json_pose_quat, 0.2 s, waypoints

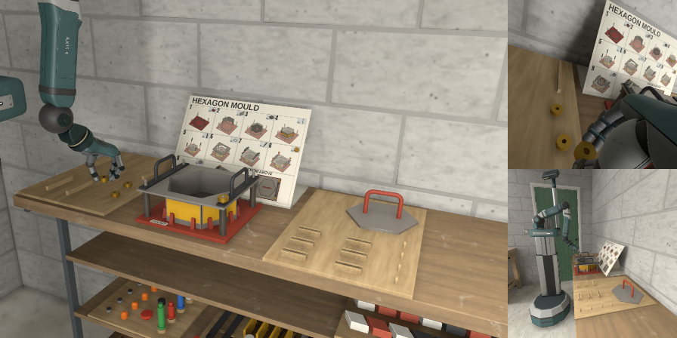R 116 410 94, -22 13 -97, 51 86 0, 21, tips 15 27 124, 21 63 126, 4 62 125. Base. Camera 987 -432 553, -41 84 -35, 90 44 3
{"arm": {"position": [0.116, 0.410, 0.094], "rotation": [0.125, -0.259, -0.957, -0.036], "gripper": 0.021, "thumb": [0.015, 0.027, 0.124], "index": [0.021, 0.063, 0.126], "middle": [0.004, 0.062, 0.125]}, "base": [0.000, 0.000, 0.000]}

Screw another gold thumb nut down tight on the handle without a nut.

{"arm": {"position": [0.120, 0.410, 0.145], "rotation": [0.128, -0.264, -0.955, -0.034], "gripper": 0.005, "thumb": [0.016, 0.035, 0.122], "index": [0.021, 0.057, 0.124], "middle": [0.004, 0.061, 0.124]}, "base": [0.000, 0.000, -0.001]}
